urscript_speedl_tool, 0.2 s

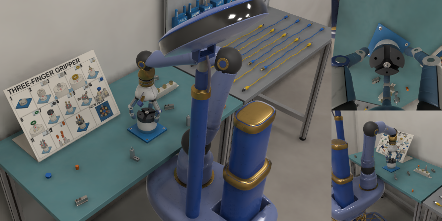R -67 1082 1396, 0 100 0, -72 0 69, 90, tips 0 -53 146, 46 26 146, -46 26 146. Base. Camera 1170, 1 61 80, 100 -1 0

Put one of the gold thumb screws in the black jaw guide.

speedl(in_tool([-0.007, 0.000, -0.174, 0.00, 0.00, -0.04]), a=5)
rq_move(101)
set_thumb([0.000, 0.016, 0.000])
set_index([-0.016, -0.005, 0.000])
set_middle([0.015, -0.010, 0.000])
set_base([0.000, 0.000, 0.00])
